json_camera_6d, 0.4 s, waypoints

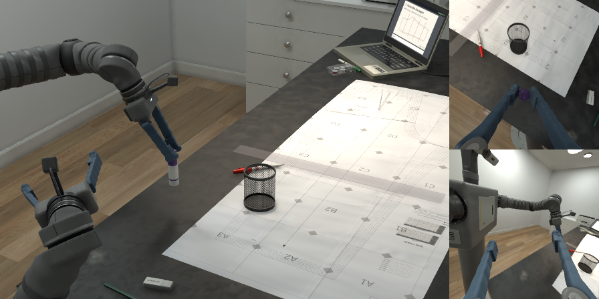R -307 51 1286, -27 -35 90, 89 -44 9, 124. L -128 4 1662, 47 81 35, -13 46 -88, 23. Camera 928, -1 -89 -46
{"right": {"position": [-0.307, 0.051, 1.286], "rotation": [-0.360, -0.826, -0.435, 0.894, -0.439, 0.094], "gripper": 0.124}, "left": {"position": [-0.128, 0.004, 1.662], "rotation": [0.872, -0.372, -0.319, -0.126, 0.458, -0.880], "gripper": 0.023}}

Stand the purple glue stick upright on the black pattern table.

{"right": {"position": [-0.307, 0.051, 1.286], "rotation": [-0.360, -0.826, -0.434, 0.893, -0.439, 0.094], "gripper": 0.124}, "left": {"position": [-0.158, 0.064, 1.688], "rotation": [0.876, -0.362, -0.320, -0.135, 0.453, -0.881], "gripper": 0.018}}
